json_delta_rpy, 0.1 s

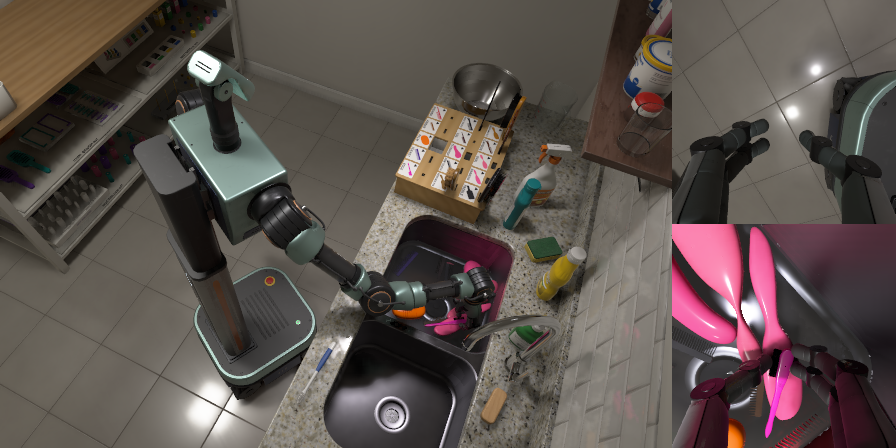R 499 -585 751, 0 -9 -100, -22 -97 9, 19, tips 0 -22 145, 12 16 146, -12 14 147. L 131 352 386, 8 13 -99, -2 -99 -13, 32, tips 0 25 145, 12 -24 147, -12 -23 146. Base. Camera -221 -796 2193, 34 43 -84, 82 -57 4

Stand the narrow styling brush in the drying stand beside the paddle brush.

{"right": {"position": {"x": -0.5, "y": -0.9, "z": 8.8}, "grip": 0.08}}
